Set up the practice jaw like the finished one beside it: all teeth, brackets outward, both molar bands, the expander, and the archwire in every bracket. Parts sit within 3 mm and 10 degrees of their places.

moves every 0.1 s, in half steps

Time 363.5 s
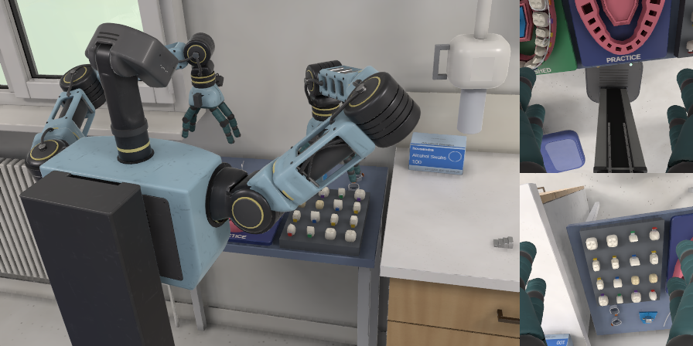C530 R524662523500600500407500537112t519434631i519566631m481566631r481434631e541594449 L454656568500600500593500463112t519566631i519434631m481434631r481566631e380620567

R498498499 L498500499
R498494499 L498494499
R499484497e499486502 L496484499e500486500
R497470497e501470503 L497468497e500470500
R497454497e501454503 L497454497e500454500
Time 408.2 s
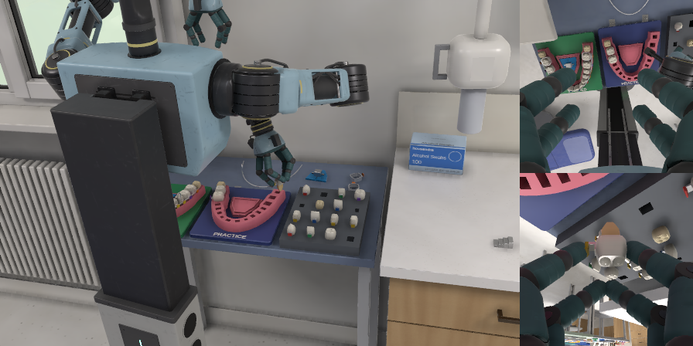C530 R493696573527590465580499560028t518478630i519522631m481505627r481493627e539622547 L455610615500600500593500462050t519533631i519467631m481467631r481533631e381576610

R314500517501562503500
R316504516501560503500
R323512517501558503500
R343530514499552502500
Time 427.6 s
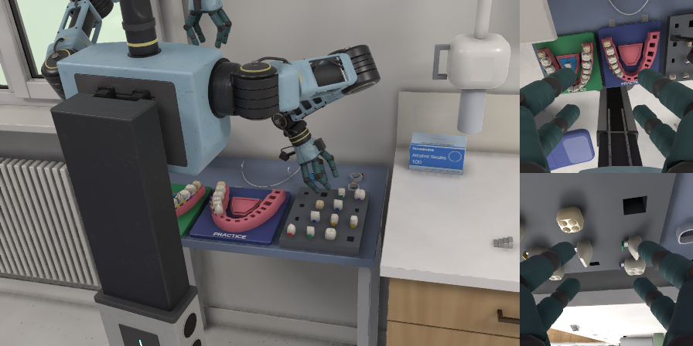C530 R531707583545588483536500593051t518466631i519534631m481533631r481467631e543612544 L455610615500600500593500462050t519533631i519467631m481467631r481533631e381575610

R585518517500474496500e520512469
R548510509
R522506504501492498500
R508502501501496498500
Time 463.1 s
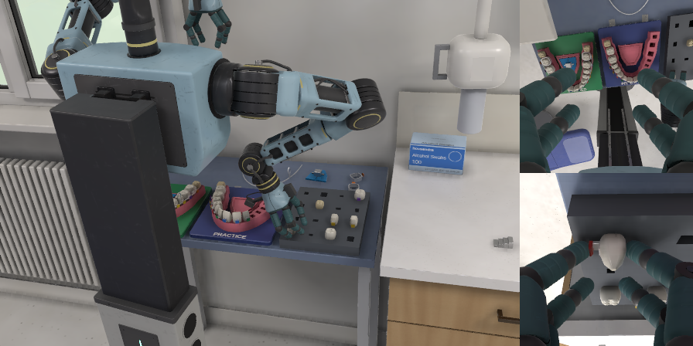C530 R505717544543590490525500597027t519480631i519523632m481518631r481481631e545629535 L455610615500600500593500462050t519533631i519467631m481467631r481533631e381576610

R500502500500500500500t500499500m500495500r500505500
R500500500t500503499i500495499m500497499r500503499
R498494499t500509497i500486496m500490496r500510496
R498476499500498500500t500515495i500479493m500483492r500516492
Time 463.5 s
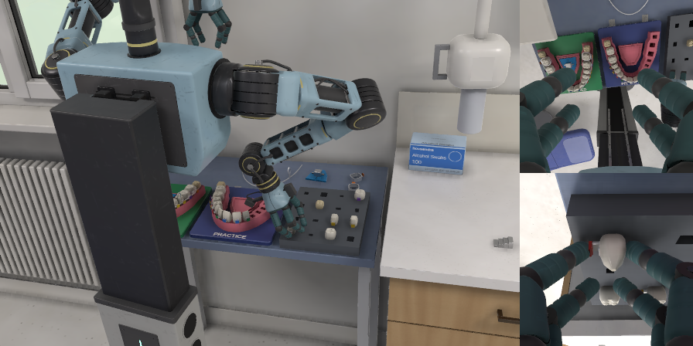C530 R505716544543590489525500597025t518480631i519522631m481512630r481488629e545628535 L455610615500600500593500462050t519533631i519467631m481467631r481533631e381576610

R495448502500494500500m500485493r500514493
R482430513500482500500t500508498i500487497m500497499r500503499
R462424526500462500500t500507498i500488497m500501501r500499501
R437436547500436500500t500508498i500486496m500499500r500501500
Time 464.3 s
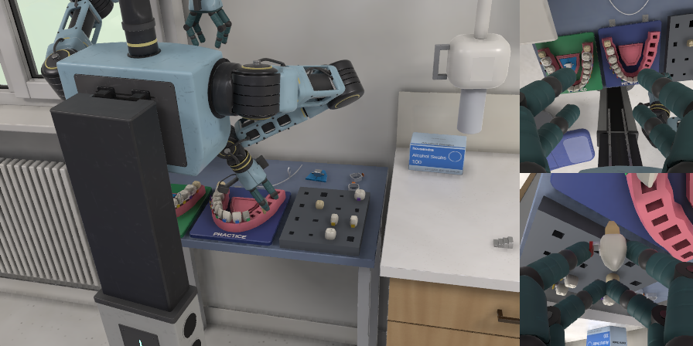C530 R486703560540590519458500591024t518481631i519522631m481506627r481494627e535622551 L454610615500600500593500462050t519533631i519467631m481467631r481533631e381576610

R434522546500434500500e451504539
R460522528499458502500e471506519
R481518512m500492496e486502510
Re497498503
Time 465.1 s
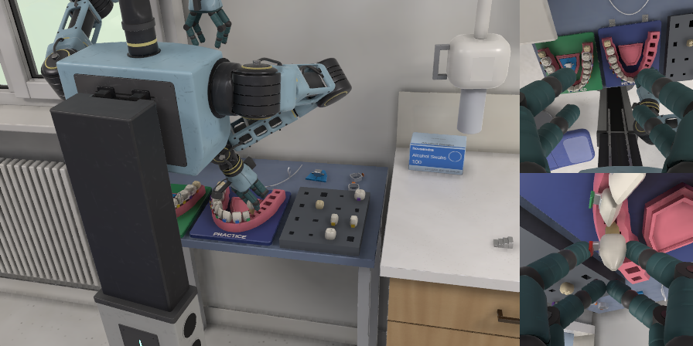C530 R479707565534590527437500578025t518481631i519522631m481508628r481492628e528623557 L454610615500600500593500462050t519533631i519467631m481467631r481533631e381575610

Rt500507498
hold
R501502498502500501500
R501506498504498500500
R501516496
R501524496
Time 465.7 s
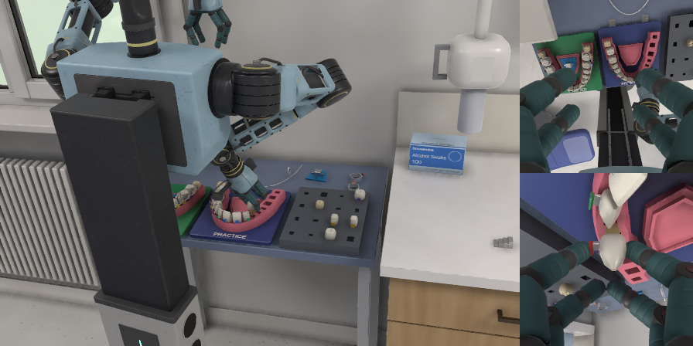C530 R479708565534590529437499578025t518481631i519522631m481508628r481491628e528623557 L454610615500600500593500462050t519533631i519467631m481467631r481533631e381575610

R501530496
R501532498502500501500
R499526497
R499518497
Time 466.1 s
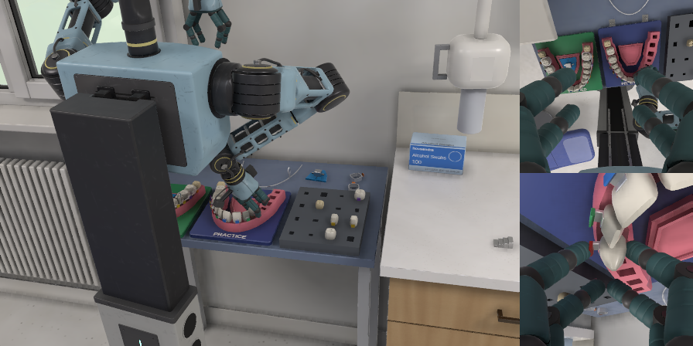C530 R479713565534589529437498577025t518481631i519522631m481508628r481491628e526626556 L454610615500600500593500462050t519533631i519467631m481467631r481533631e381575610

hold
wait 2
R500502500t500505498i500492498
Rt500502499i500497499
Rt500499500i500501500m500501500r500499500
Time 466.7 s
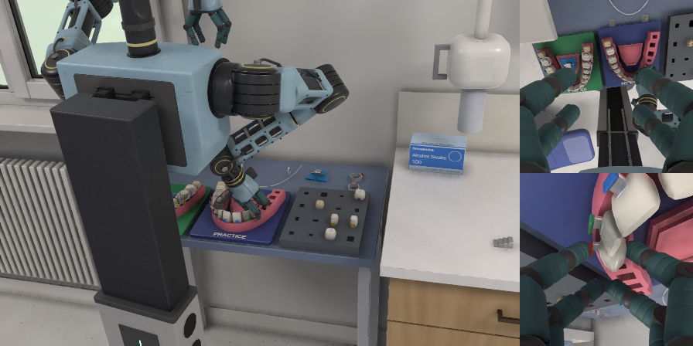C530 R479714565534589530437498577026t518480631i519522631m481508628r481491628e526627556 L454610615500600500593500462050t519533631i519467631m481467631r481533631e381575610

R499498497t500497500i500503500m500503500r500497500
R501482498t500495500i500505500m500506500r500494500
R503464497500502500500t500483500i500517500m500522503r500478502
R517448496500508500500t500484500i500516500m500525503r500475503
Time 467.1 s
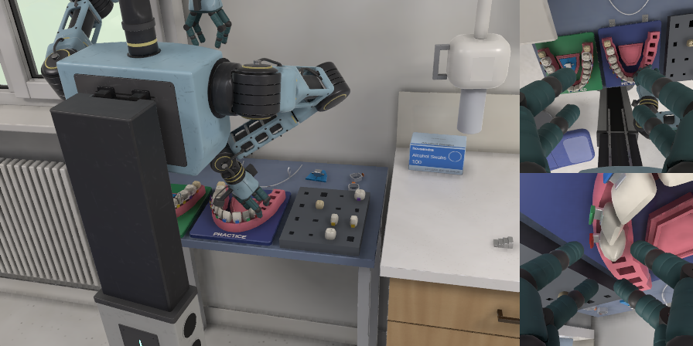C530 R480710565534589529437498578045t518470631i519531631m481519629r481480629e527625556 L454610615500600500593500462050t519533631i519467631m481467631r481533631e381576610

R535444492500518500500i500511500m500522503r500478502
R570458486498534499500i500504500m500514501e562468459
R606476480498552499500t500499500e579474433
R638494473498568499500r500497500
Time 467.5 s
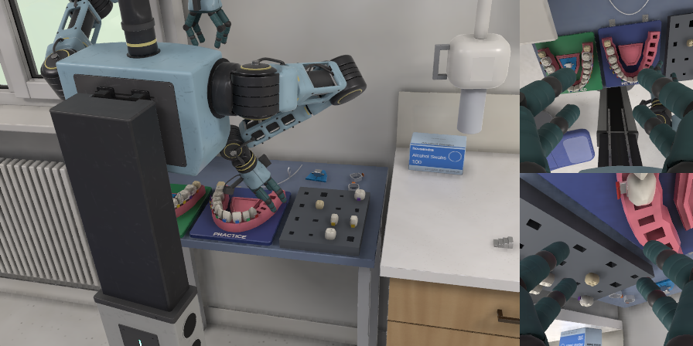C530 R492704563539590521454499589060t518462631i519538631m481537631r481464631e536620551 L454610615500600500593500462050t519533631i519467631m481467631r481533631e381576610

R659502468498578499500
R666510467498582499500e590474369
R665516466498582499500e574488361
R649520468499574497500
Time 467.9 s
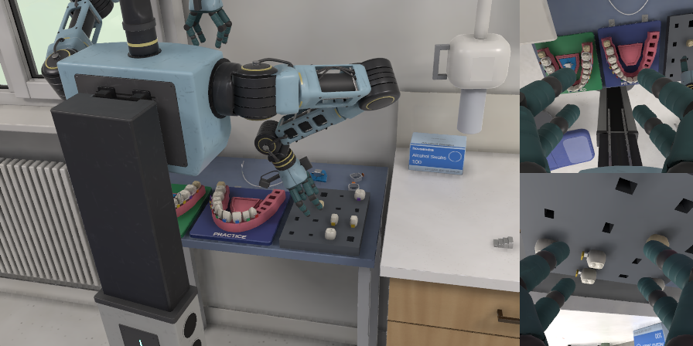C530 R519706557543590501499500600060t518462631i519538631m481537631r481463631e551615530 L455610615500600500593500462050t519533631i519467631m481467631r481533631e381576610

R626522471499564497500
R589518480501544498500
R552512487501528498500e509502465
R524506494e503508482
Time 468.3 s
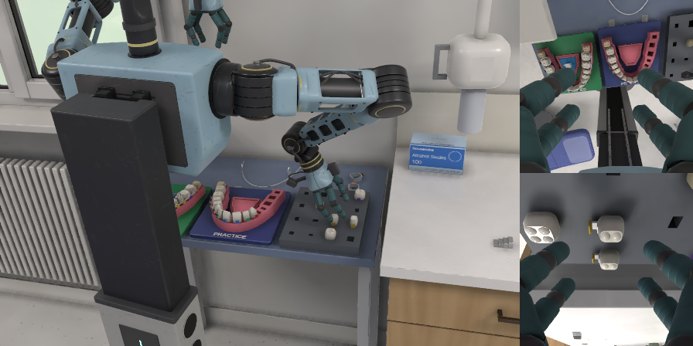C530 R533709554542590490523500597060t518462631i519538631m481537631r481463631e555615518 L455610615500600500593500462050t519533631i519467631m481467631r481533631e381576610

Re500506494
hold
R499498497500500500500
hold
hold
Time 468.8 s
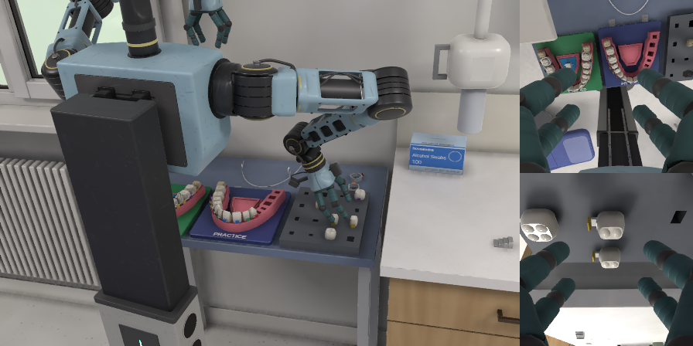C530 R534709554542590489525500597060t518462631i519538631m481537631r481463631e556615516 L455610615500600500593500462050t519533631i519467631m481467631r481533631e381576610

R498504499t500505500i500495500m500495500r500505500
R496512500
R496526500t500505500m500495500r500505500
R496536499t500505500i500495500m500495500r500505500
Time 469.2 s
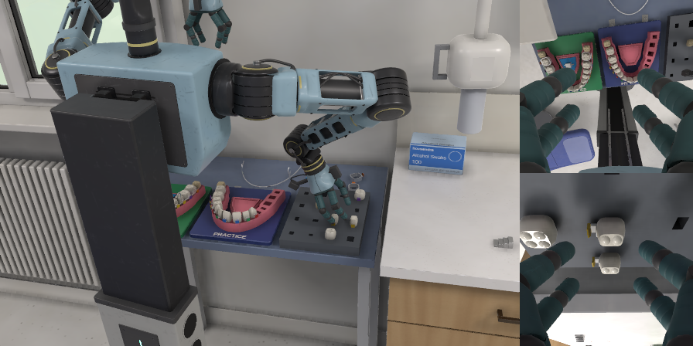C530 R534712554542590489525500597051t518467631i519534631m481533631r481467631e555616517 L455610615500600500593500462050t519533631i519467631m481467631r481533631e381576610

R498536499t500505500i500495500m500495500r500505500
R498528499t500505500i500495500m500495500r500505500
Rt500505500i500494500m500495500r500505500
Rt500505500i500494500m500495500r500505500
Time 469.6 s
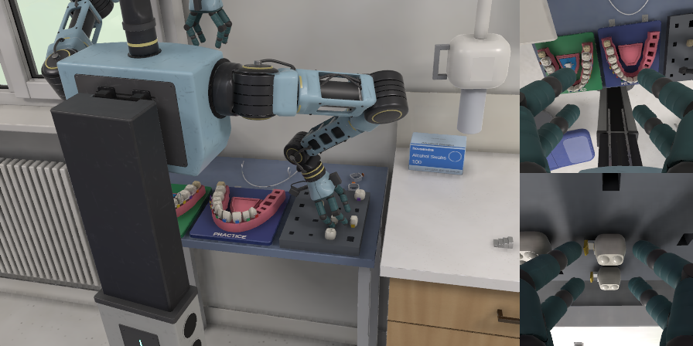C530 R534717554542590489525500597040t518473631i519529632m481528631r481472631e554619520 L455610615500600500593500462050t519533631i519467631m481467631r481533631e381576610

Rt500505500i500494500m500495500r500505500
Rt500505500i500494500m500495500r500505500
Rt500505500i500494500m500495500r500505500
Rt500500499i500497500m500495500r500505500
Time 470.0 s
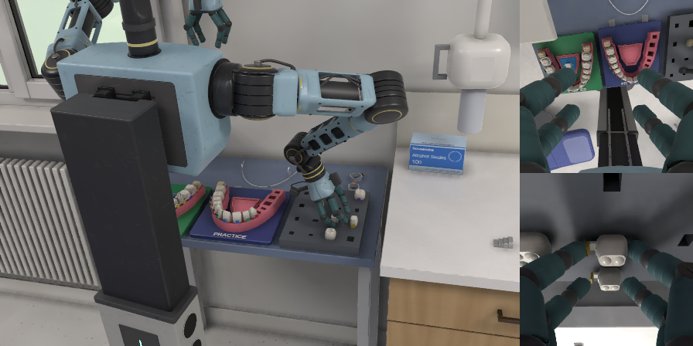C530 R534717554542590489525500597031t518477632i519524632m481522631r481478631e554619520 L455610615500600500593500462050t519533631i519467631m481467631r481533631e381576610

Rt500499500i500499499m500495500r500505500
Rm500495500r500505500
R496500499m500495500r500505500
Rm500495500r500505500
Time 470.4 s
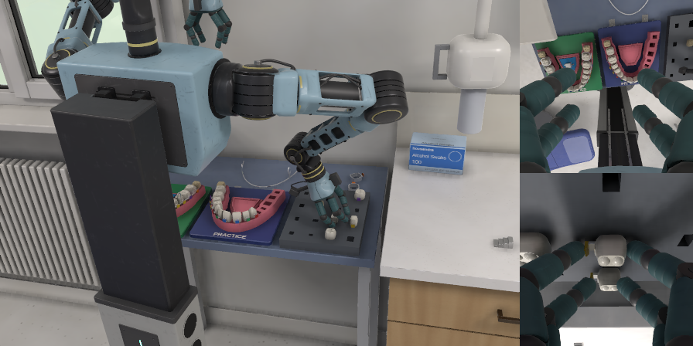C530 R534717554542590489525500597033t518475631i519524631m481517631r481483631e554619520 L455610615500600500593500462050t519533631i519467631m481467631r481533631e381576610

Rm500495500r500505500
Rm500495500r500505500
Rm500495500r500505500
Rm500495500r500505500
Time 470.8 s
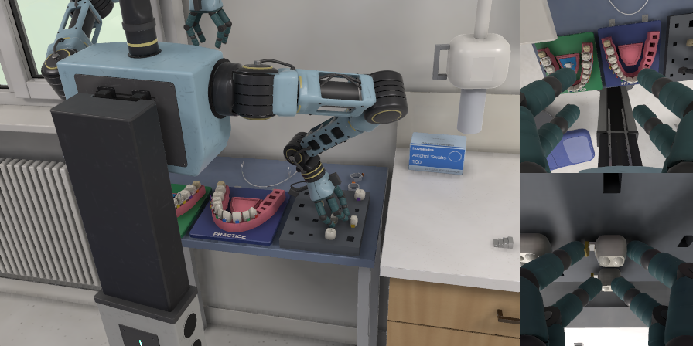C530 R534717554542590489525500597033t518475631i519524631m481511631r481489631e554619520 L455610615500600500593500462050t519533631i519467631m481467631r481533631e381576610

Rm500495500r500505500
Rt500506498i500493498m500494497r500505497
Rt500509497i500487496m500490495r500509495
R498498499t500507498i500490497m500494496r500506496
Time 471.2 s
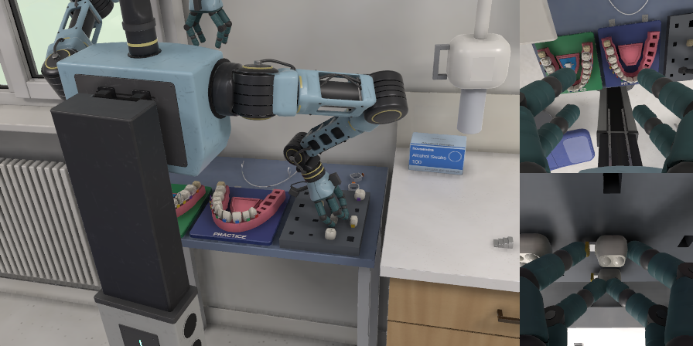C530 R534717554542590489525500597029t518477630i519523631m481506629r481493629e554619520 L455610615500600500593500462050t519533631i519467631m481467631r481533631e381576610

R498492499t500507498i500489497m500494497r500506497
R496474499
R492448499500498500500i500488497m500494497
R476430506500486500500m500493497r500507497
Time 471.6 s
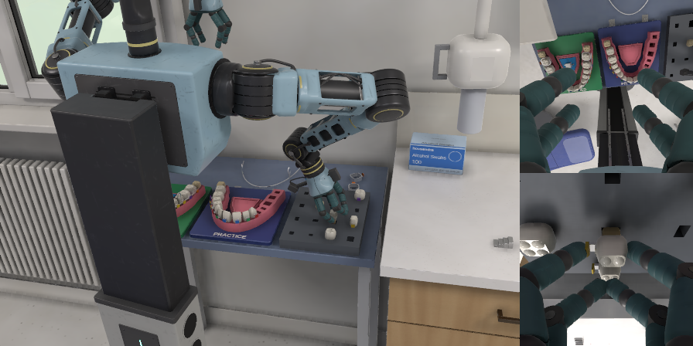C530 R533712554542590490524500597029t518478630i519523631m481506629r481494629e555617518 L455610615500600500593500462050t519533631i519467631m481467631r481533631e381576610

R450424513500470500500t500508498i500486496m500492496
R416436524500450500500t500510497i500484495m500490495r500510495
R380460534501428498500t500511497i500482494m500488494r500512494
R353480543501412498500t500512496i500480493m500487493r500514493
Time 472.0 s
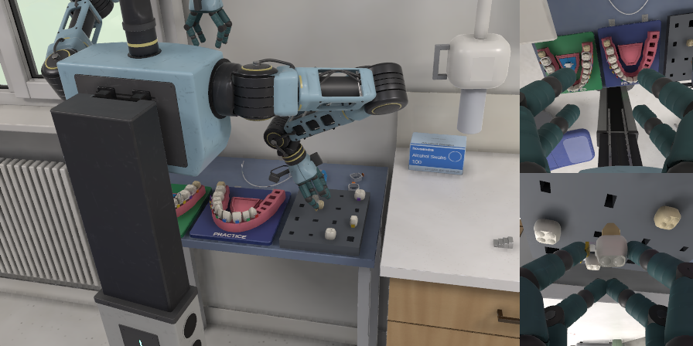C530 R520703559544590503494500600029t518478630i519522631m481505629r481494629e554615523 L455610615500600500593500462050t519533631i519467631m481467631r481533631e381576610

R335492547498402499500t500514496i500478492m500485492r500515492
R333498546500400500500
R341504543500404500500
R366512533500420500500
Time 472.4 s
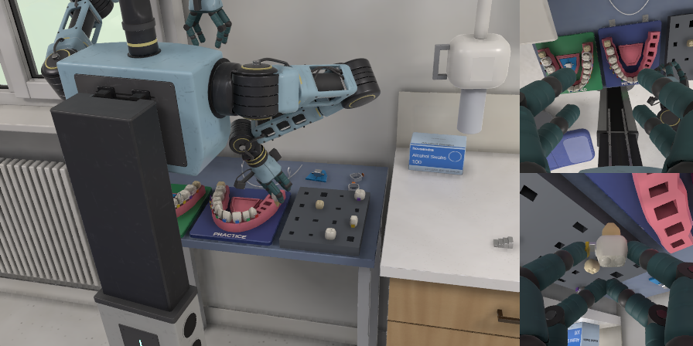C530 R493702567537590525443501582028t518478630i519522631m481505629r481494629e543619543 L455610615500600500593500462050t519533631i519467631m481467631r481533631e381576610

R400522522499440502500
R435524514501462503500
R466520506501480503500
hold
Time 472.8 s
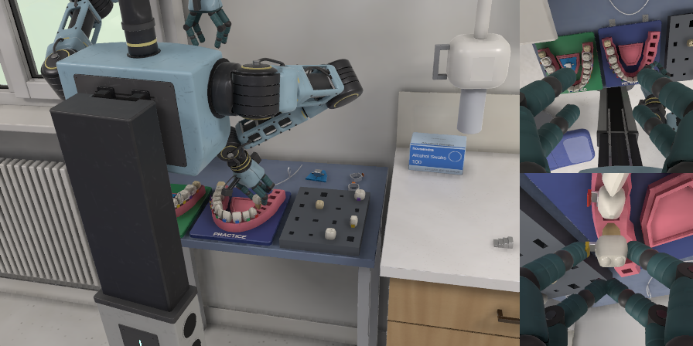C530 R482706570530590532426500568028t518478630i519522631m481505629r481494629e534622552 L454610615500600500593500462050t519533631i519467631m481467631r481533631e381576610

R496506499
hold
hold
hold
R500502500497498503500
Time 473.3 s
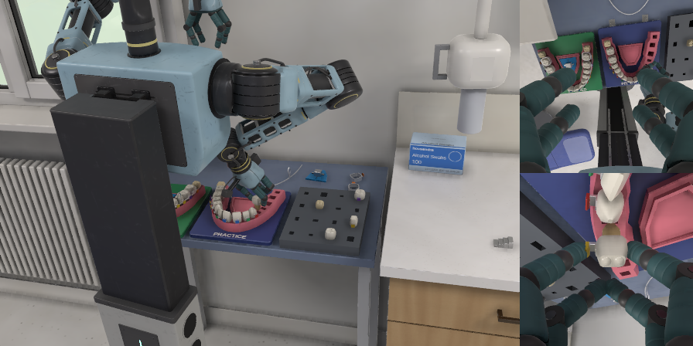C530 R482707570530590533426500567028t518478630i519522631m481505629r481494629e534623552 L454610615500600500593500462050t519533631i519467631m481467631r481533631e381576610

R500506500496498505500
R503516499
R501526498497500503500
R501532498
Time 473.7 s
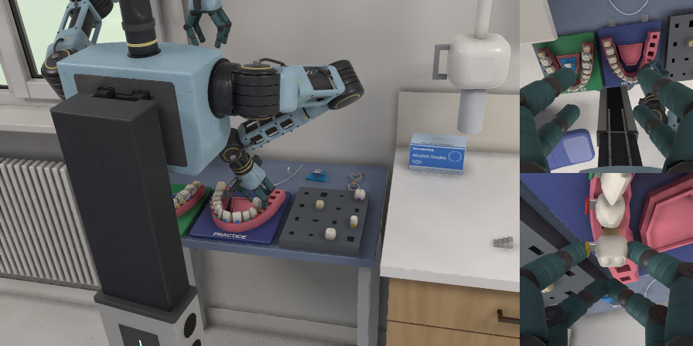C530 R483709570527591531426500567028t518478630i519522631m481505629r481494629e534623551 L455610615500600500593500462050t519533631i519467631m481467631r481533631e381576610

R499532497
R499524497
R499516497
hold
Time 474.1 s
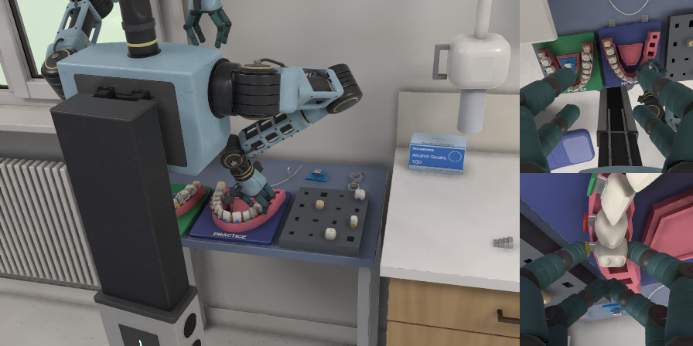C530 R482713570527591530426500567028t518478630i519522631m481505629r481494629e533625551 L455610615500600500593500462050t519533631i519467631m481467631r481533631e381576610

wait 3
R499502497t500507498i500488496m500492496r500508496
Rt500501500i500501500m500501500r500501500
Rt500498500i500502500m500502500r500498500
R500496500t500496500i500504500m500504500r500496500
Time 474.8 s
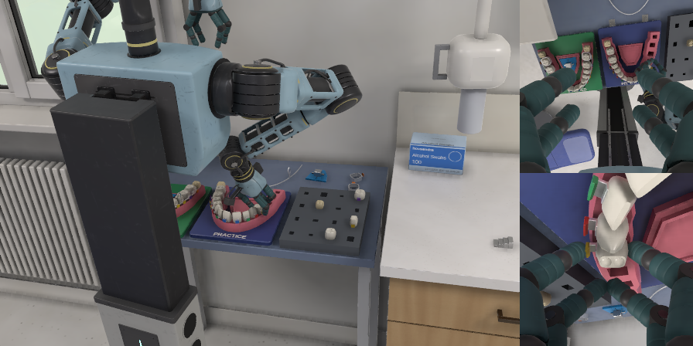C530 R482714570527591530426500567032t518476631i519525631m481508629r481493629e533625551 L455610615500600500593500462050t519533631i519467631m481467631r481533631e381576610

R500482500t500489500i500510500m500516501r500483501
R503464499500502500500t500480500i500520500m500528502r500472502
R515450493500508500500t500486500i500513500m500526501r500474501
R535444487501518498500t500495500i500506500m500519501r500482501
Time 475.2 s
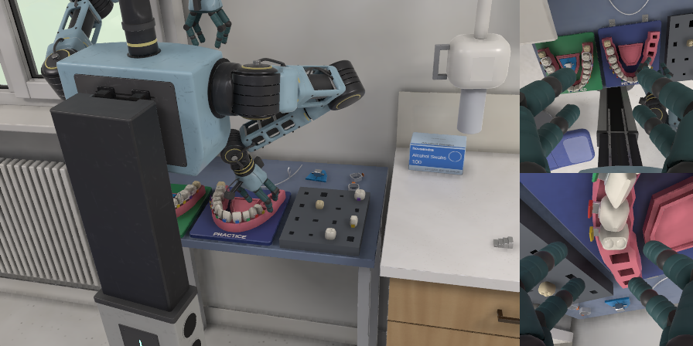C530 R484708570528591530427500569064t518460631i519539631m481531631r481469631e535623551 L454610615500600500593500462050t519533631i519467631m481467631r481533631e381576610

R570458479503534499500r500491500
R603476470503550499500r500495500
R637490460501566496500m500502500
R656496454501576496500
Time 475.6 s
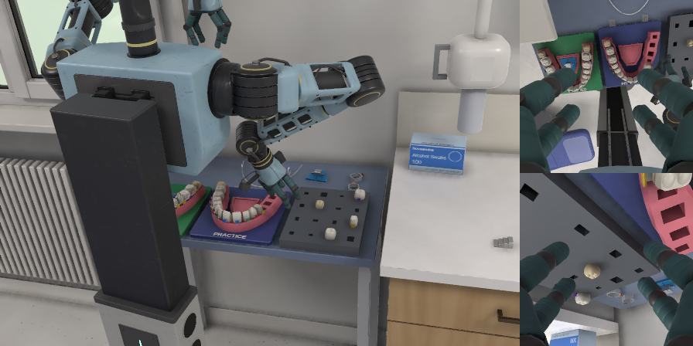C530 R501704565536591521450499586060t518462631i519538631m481537631r481463631e545617541 L454610615500600500593500462050t519533631i519467631m481467631r481533631e381576610

R667502450501582496500e570480366
R667508448501584496500e559488355
R665514447500582496500e541494364
R658520449500578496500
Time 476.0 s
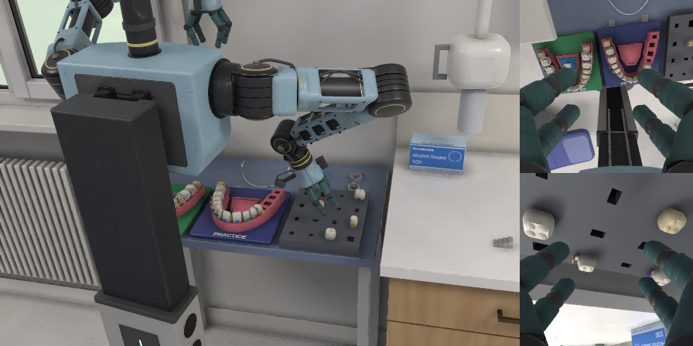C530 R529706556542591503494500600060t518462631i519538631m481538631r481462631e555614518 L455610615500600500593500462050t519533631i519467631m481467631r481533631e381576610

R634520456500566496500
R604520467500554496500
R566514478499534497500
R537508488499520497500
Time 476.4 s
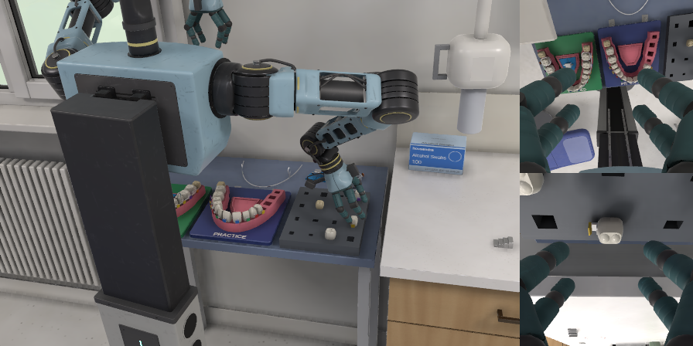C530 R545709551543590491521500598060t518462631i519538631m481538631r481462631e557613507 L455610615500600500593500462050t519533631i519467631m481467631r481533631e381575610

hold
hold
hold
hold
R496504499t500505500i500495500m500495500r500505500
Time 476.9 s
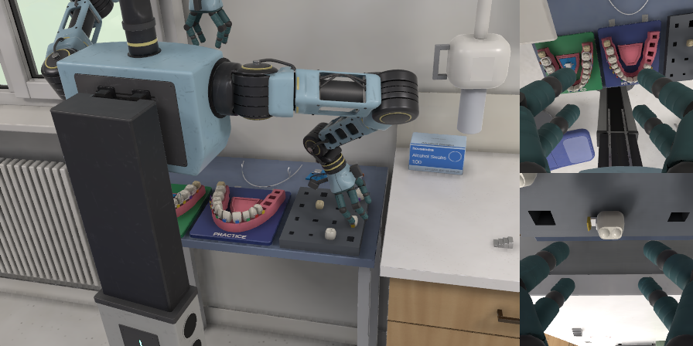C530 R547709550543590489525500597060t518462631i519538631m481538631r481462631e557613506 L455610615500600500593500462050t519533631i519467631m481467631r481533631e381575610

R496512499
R496526499t500505500i500495500r500505500
R496536499502500501500t500505500i500495500m500495500r500505500
R496534499t500505500i500495500m500495500r500505500
